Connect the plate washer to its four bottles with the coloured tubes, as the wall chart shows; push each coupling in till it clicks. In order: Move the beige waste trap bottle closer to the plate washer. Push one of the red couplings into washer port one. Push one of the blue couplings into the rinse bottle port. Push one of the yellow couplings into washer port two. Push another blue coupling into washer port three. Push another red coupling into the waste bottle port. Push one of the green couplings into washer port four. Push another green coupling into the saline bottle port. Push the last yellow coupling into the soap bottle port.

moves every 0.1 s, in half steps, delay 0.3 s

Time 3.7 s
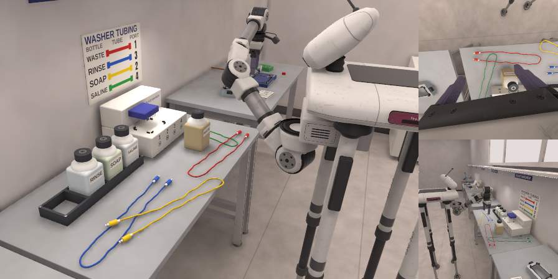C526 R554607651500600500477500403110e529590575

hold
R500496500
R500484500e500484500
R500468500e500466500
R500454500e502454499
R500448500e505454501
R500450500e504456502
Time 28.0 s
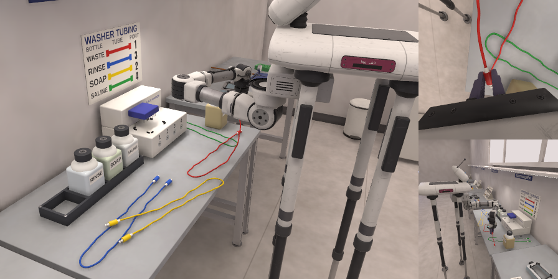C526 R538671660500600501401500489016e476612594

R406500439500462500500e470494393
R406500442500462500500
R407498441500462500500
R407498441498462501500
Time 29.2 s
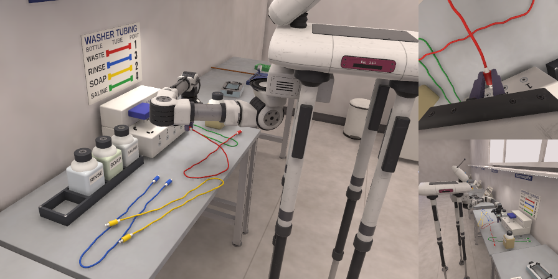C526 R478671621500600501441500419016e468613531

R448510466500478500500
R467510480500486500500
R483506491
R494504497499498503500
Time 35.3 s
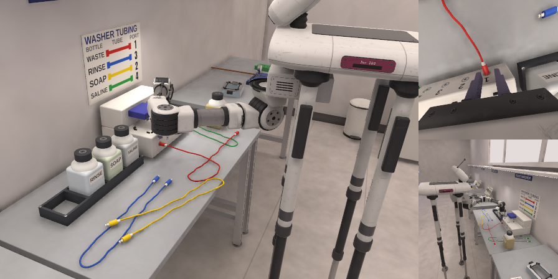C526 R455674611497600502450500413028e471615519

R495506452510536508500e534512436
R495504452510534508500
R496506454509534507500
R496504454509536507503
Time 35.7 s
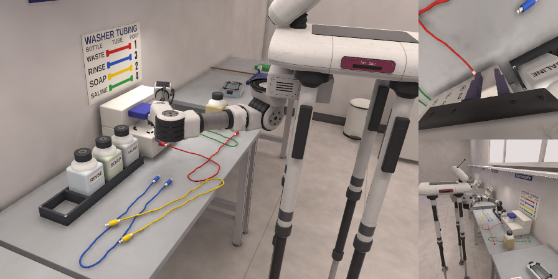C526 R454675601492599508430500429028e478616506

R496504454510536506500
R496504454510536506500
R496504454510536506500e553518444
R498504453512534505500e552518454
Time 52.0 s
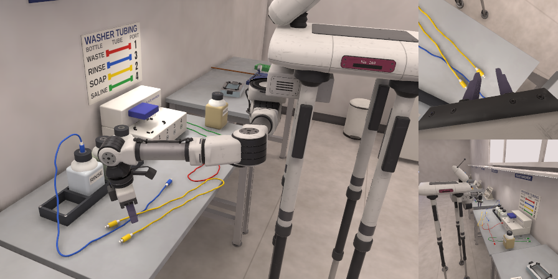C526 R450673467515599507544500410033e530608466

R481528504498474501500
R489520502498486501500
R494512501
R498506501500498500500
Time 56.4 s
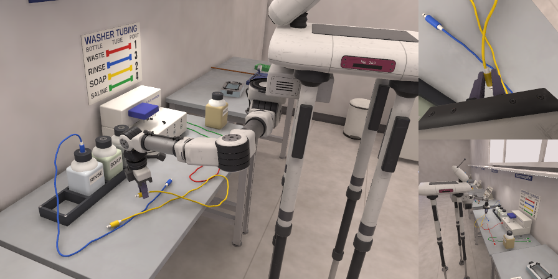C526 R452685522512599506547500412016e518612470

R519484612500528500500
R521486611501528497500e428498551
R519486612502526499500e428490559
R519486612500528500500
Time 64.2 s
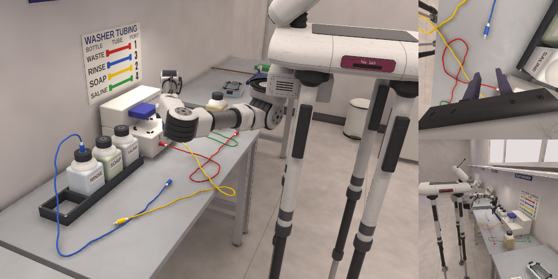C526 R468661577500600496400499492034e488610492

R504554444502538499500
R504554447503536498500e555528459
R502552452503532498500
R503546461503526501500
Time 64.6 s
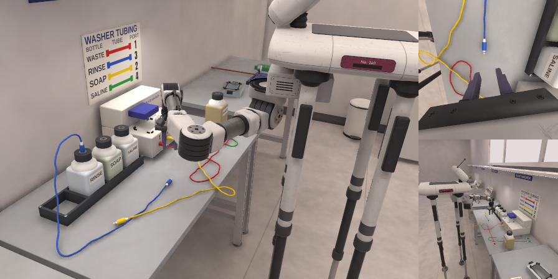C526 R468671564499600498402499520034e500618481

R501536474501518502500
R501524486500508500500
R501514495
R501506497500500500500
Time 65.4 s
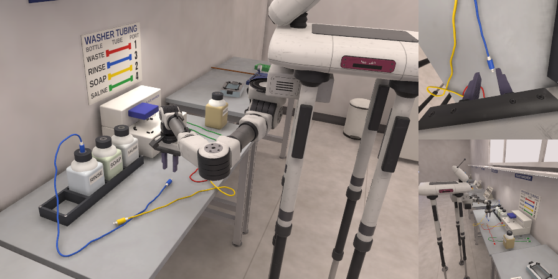C526 R469682555499600500408499540034e510624474

R497514502
R494532501500498500500
R494554501499494498500
R492566502499492498500
R494562501
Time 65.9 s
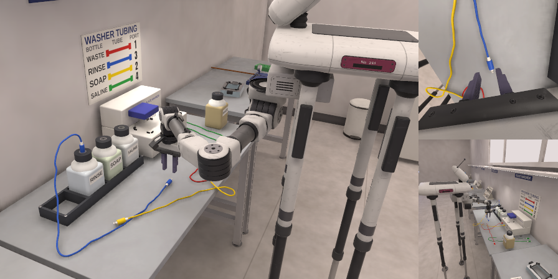C526 R469686555499600500408499539034e509626475

R497548502
R498532501
R500522500
hold
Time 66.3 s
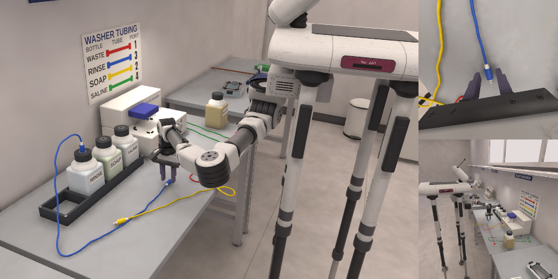C526 R467698555500600500407500536034e509632476

hold
R500502500500498500466
hold
hold
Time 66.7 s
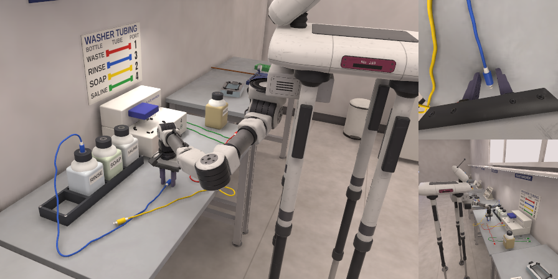C526 R467701556500600500407500536034e509634476

hold
hold
hold
hold
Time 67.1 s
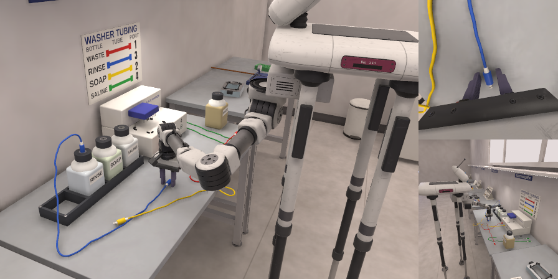C526 R467701556500600500406500535021e509634476

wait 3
R502494499e499490498
R501484502
R501468506500498500500
R501458513500494500500
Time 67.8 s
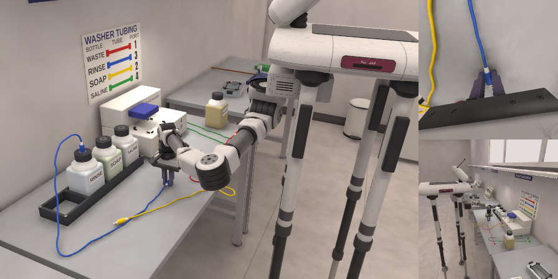C526 R467700555500600500406500535016e509633476

R503458529500484500500
R504464546500476500500
R506472561500470500500
R507480572500466500500
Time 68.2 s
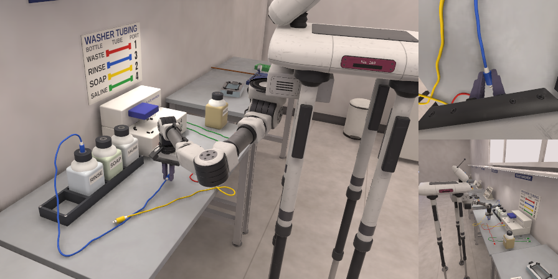C526 R468692560500600500404500527016e506630477

R508484577500462500500e439506554
R508484577502460499500e441500558
R507484575502462499500
R507484575500462500500
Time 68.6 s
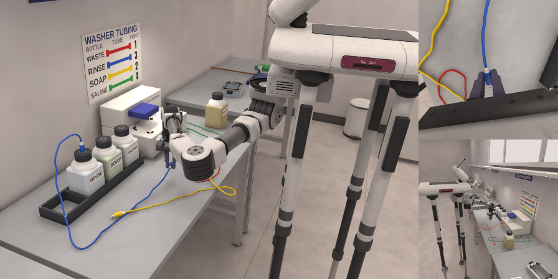C526 R469688573500600500400500506016e494632487

R506484578500462500500
R508484577500462500500
R508484577500460500500
R508484577500460500500
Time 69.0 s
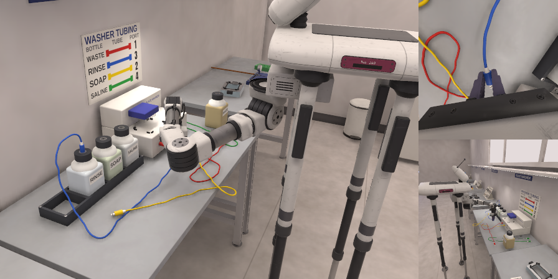C526 R470684589500600500403500478016e483632500

R508484577500462500500e463492571
R508484577503462501500
R507482575501462502500
R507484575500462500500
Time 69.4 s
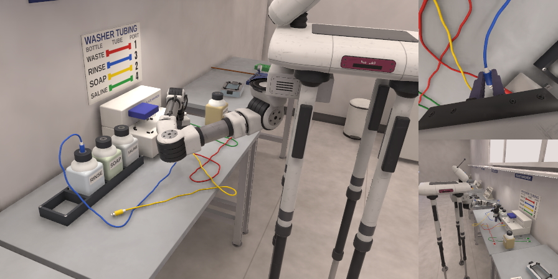C526 R472680608500600500415500448016e474632516

R508484577500462500500
R508484577500460500500
R508484577501460502500e485488578
R507486575503462501500e490486573
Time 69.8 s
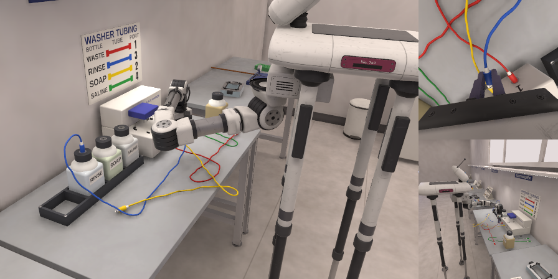C526 R473677622500600500430500429016e468631533

R504492567502466499500
R505506555500472500500
R504526539501480502500
R502544524501488502500
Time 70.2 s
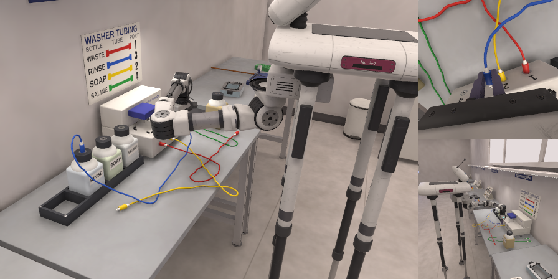C526 R474675639500600500454500411016e466629548

R500552512
R500550504
R500538500
R499524498
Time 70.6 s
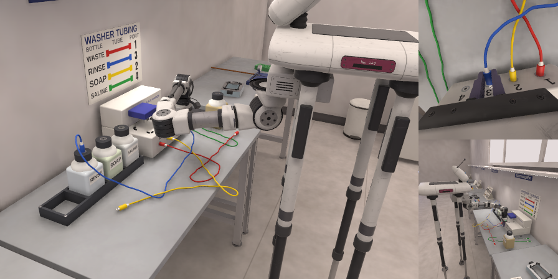C526 R475682643499600500461500408016e467633554

hold
hold
hold
R500500500
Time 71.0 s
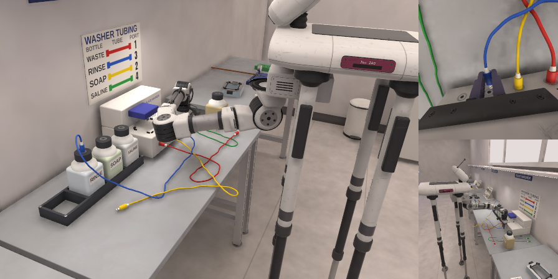C526 R475688643499600500461500408016e467637554

Re499494498
hold
hold
hold
hold
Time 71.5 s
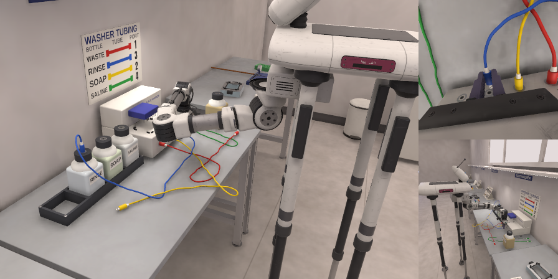C526 R475688643499600500461500408016e467636553

hold
R499500505499498498500
R496502509
R494502513
R492502514
R491500512
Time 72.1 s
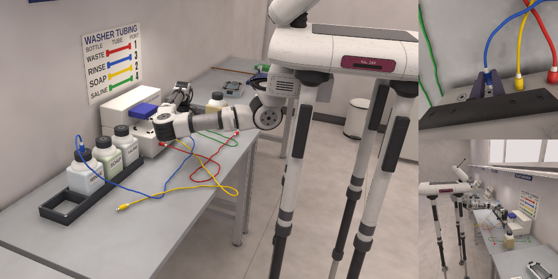C526 R474688644500600500462500408016e467636555

R489500509
R485500506
R483500507
R481500507
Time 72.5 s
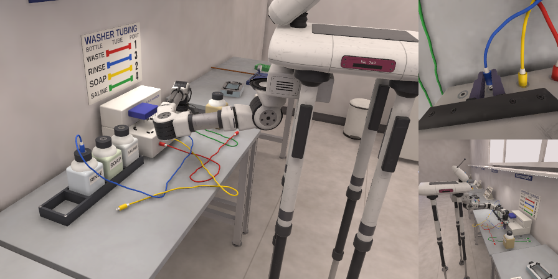C526 R472689646500600500462500408016e467636557

R477498509
R477498509
R477498509
R483498507
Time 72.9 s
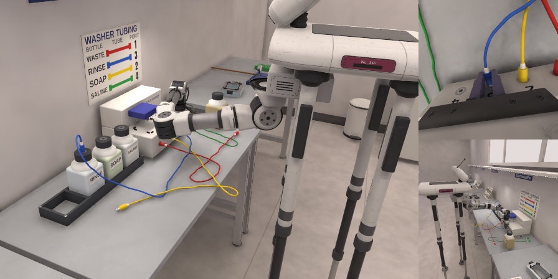C526 R470689647501600499461500408016e467636558

hold
R492498502
R497498502
R498498501
hold
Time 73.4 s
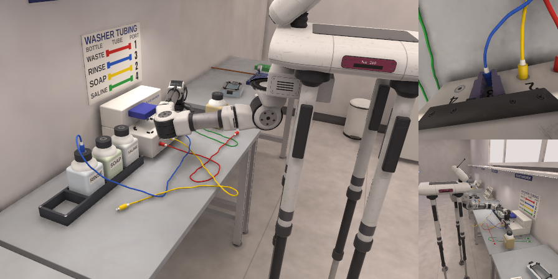C526 R469689648501600499461500408016e467636559

hold
hold
hold
R498498501500500500512
hold
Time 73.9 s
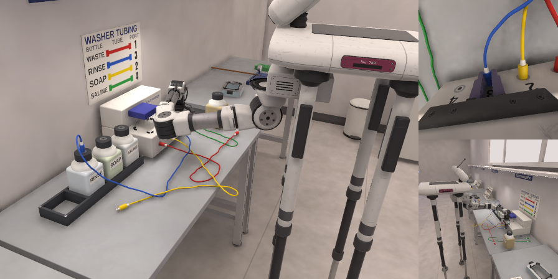C526 R469689648500600500462500408016e467636558

hold
hold
hold
hold
R499498498
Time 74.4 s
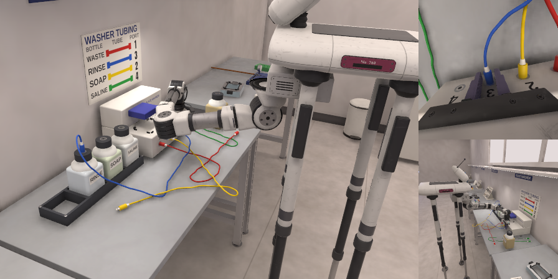C526 R469689648500600500462500408028e467636558

R499492498e498490497
R502480499e496484498
R502468499e496482498
R504456500501500502500e497482502
R507448500501502502500e496474500
R513452502501508502500
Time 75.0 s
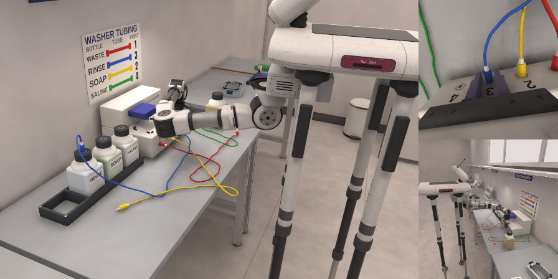C526 R469686648500600500462500408028e467633558

R520462507502514503500
R530478512503522505500
R540490516504528507500
R546498519505534509500
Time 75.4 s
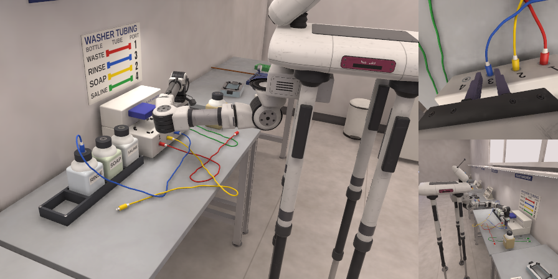C526 R472675648498600501457500410028e466629559

R549502520505536509500
R549504520507536508500e501494513
R552504521507536508500
R552504521509536507500
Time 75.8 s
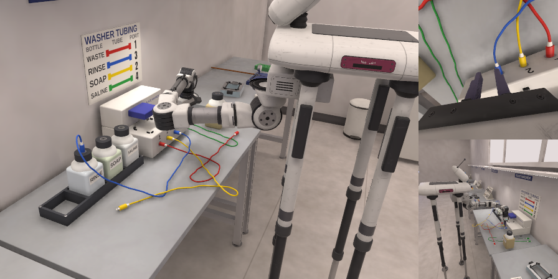C526 R481674652493600505437500422028e466628562

R552504521509536507500
R552504521510536506503
R552504521510536506500
R552504521509536504500
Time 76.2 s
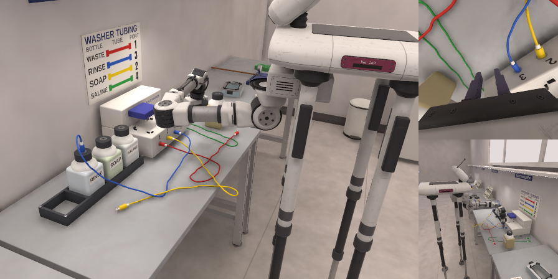C526 R490675656490599512421500439028e467628565

R552504521509536504500e503502512
R553502523511538503500e503502512
R553502520511538503500e504504514
R553504520511536503500e505508516
